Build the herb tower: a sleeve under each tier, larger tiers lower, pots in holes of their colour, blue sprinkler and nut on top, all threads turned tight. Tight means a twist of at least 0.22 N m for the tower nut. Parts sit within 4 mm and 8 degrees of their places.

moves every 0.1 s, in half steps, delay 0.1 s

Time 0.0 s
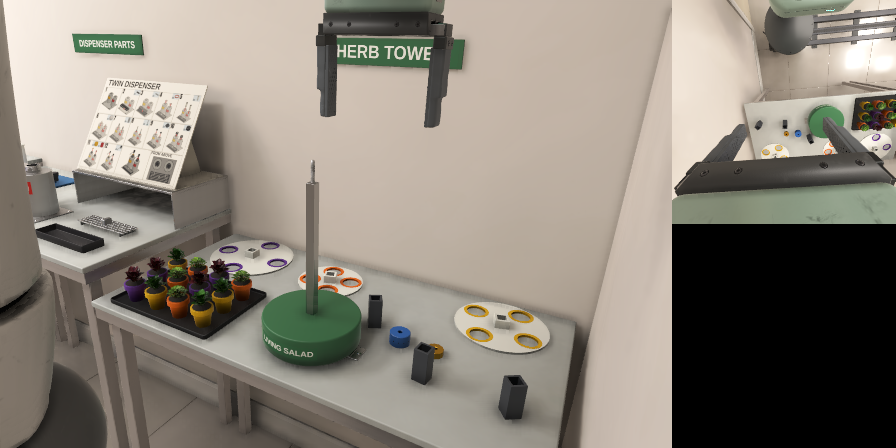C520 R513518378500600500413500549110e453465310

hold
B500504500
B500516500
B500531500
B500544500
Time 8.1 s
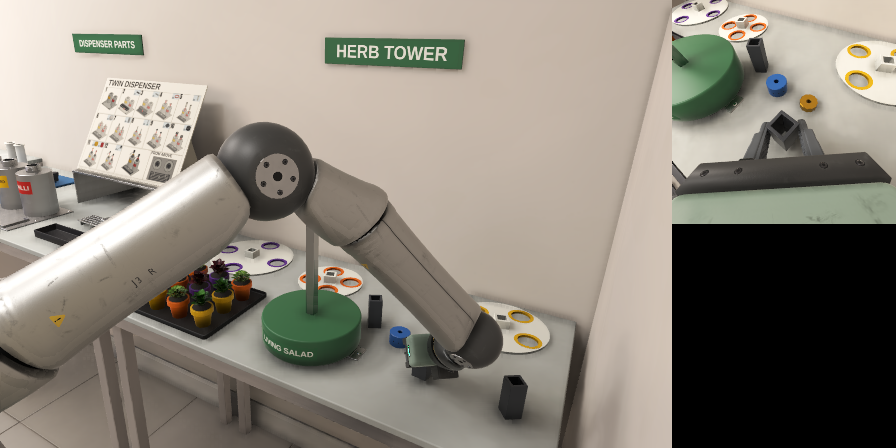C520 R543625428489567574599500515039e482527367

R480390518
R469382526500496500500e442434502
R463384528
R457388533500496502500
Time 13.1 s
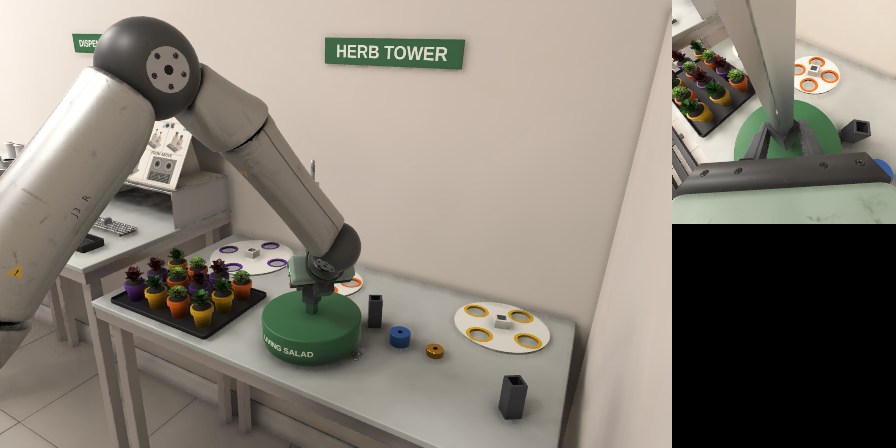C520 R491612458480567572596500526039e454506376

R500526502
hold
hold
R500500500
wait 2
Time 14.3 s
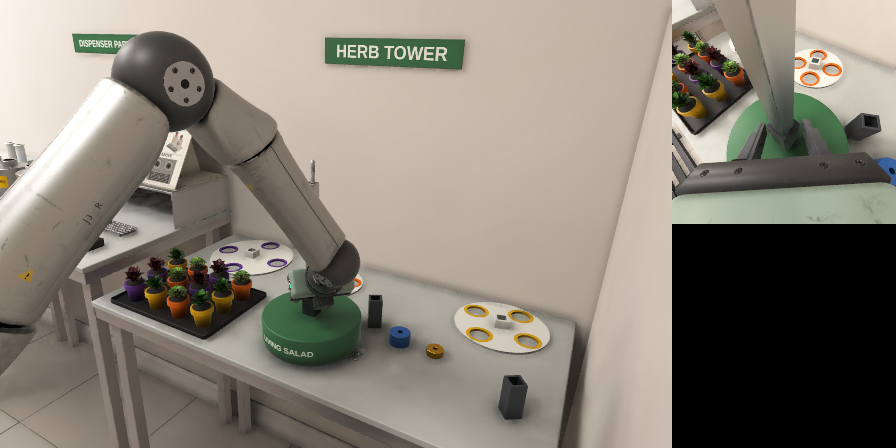C520 R491617458480567572596500526051e457509378

R509480471
R508464449
R499456440
R476458442
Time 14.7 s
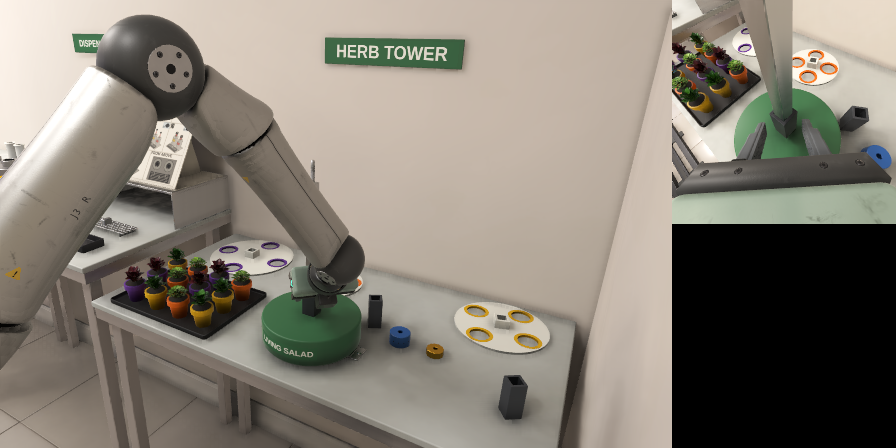C520 R493611450481567572597500526051e456506374

R435470457502498502500
R404484486506498501509
R395498532506498501500
R403506569506500503500
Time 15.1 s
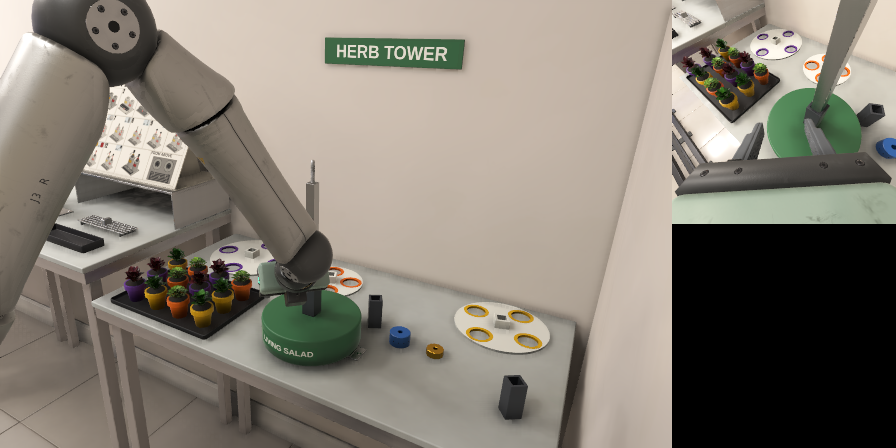C520 R475606446480564574596499527060e446496366

R418512596506500503500
R434514610506498501500
R447514619508498501500
R457514621508500501500
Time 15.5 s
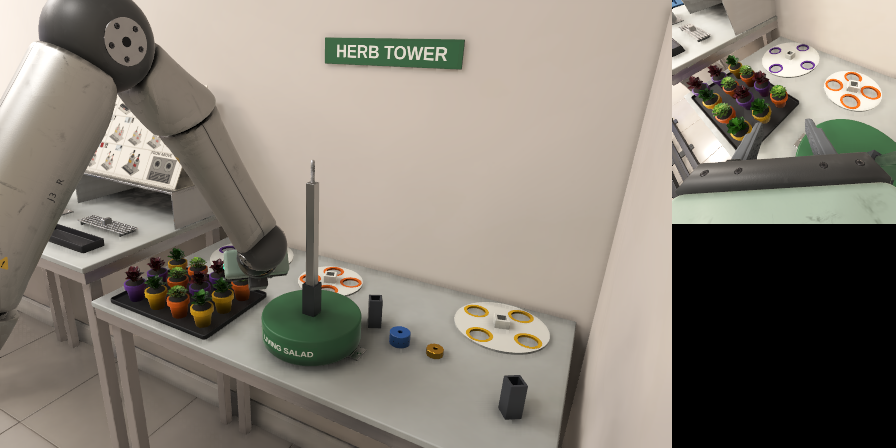C520 R460608466478560577596500528060e444499373

R465514625506500501500
R472516626506500503500
R478516625506500503500
R482518627506500501500
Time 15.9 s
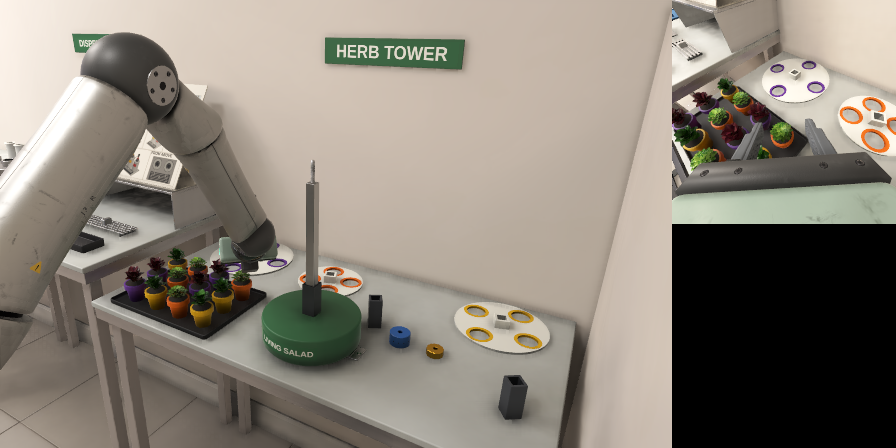C520 R452612496476556579596501528060e445513391

R486518628506500501500
R488520630506500501500
R490524628508500501500e486594572
R494528625
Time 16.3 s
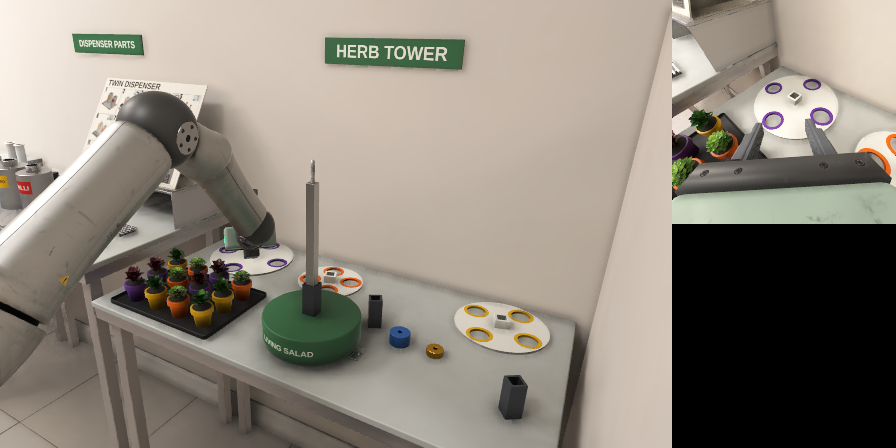C520 R448616521475553581596501529060e445526403

R497532621504502500500
R499534605504502500500
R500536572
R501530542
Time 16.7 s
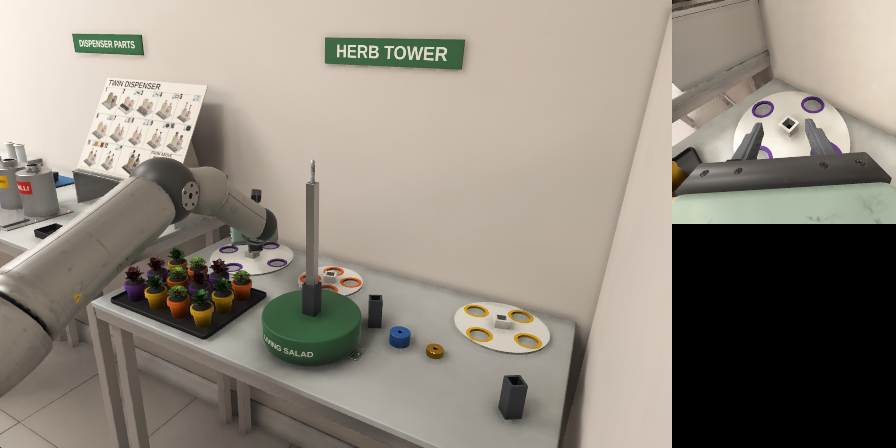C520 R446625546475551583596501529060e438556419

R504514518
hold
R504498500
hold
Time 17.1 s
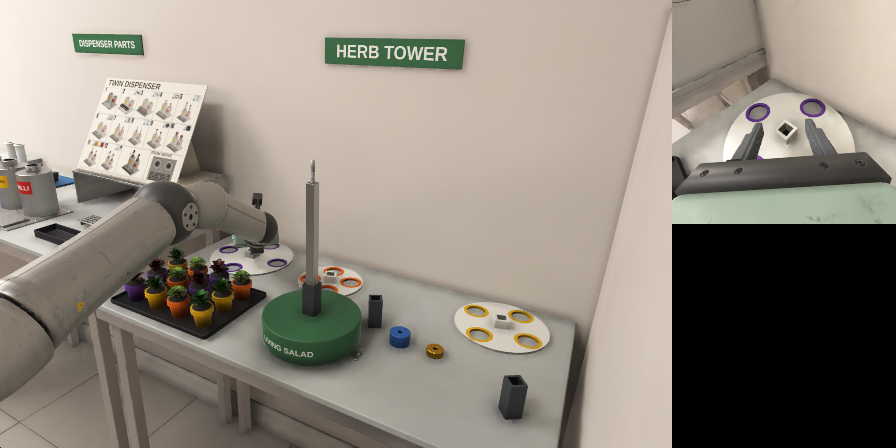C520 R447626548476550583596500528060e437561420

hold
R499520512
R497538525
R493546527
R494534523
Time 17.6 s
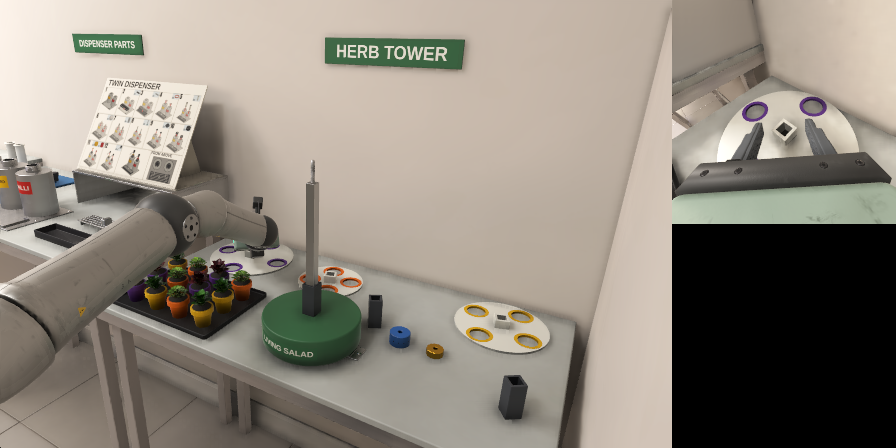C520 R446632551476550583596500528060e436573422

R496522515
hold
hold
R502500500500500500460
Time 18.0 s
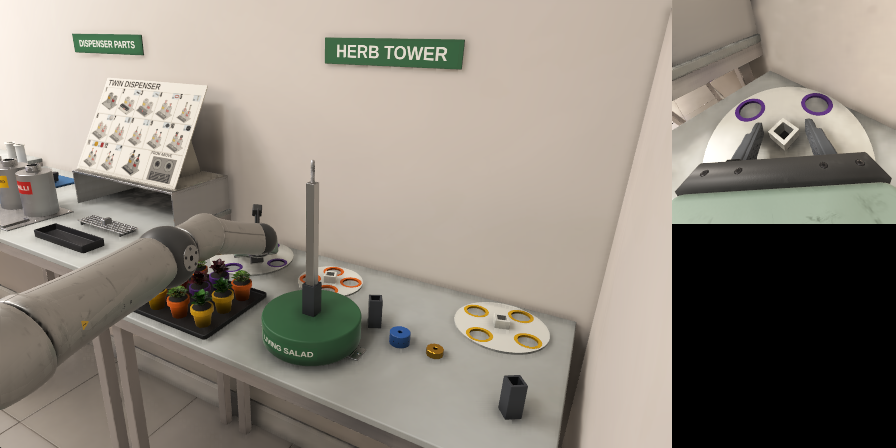C520 R445635554476550583596500528060e435580422

R500500500500500500460
R500500500500500500460
R500500500500500500490
R500500500500500500490
R500500500500500500490
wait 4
R500480498
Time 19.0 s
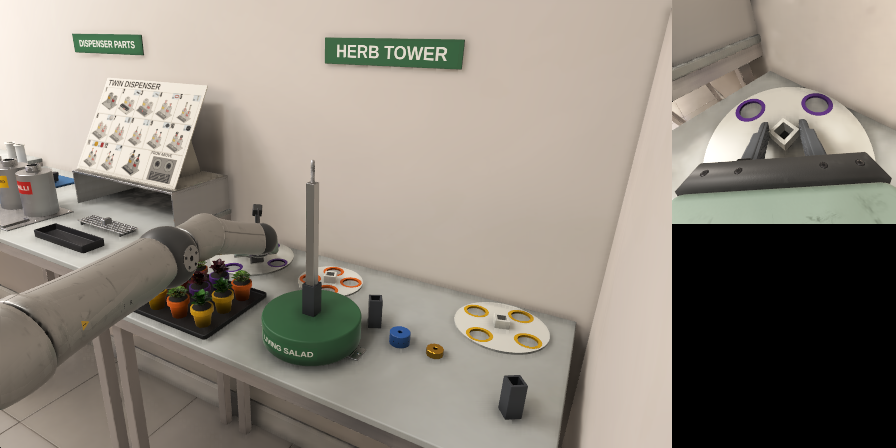C520 R446636554475550583596500528042e435580422

R502460498
R504448496
R505452489
R506448485
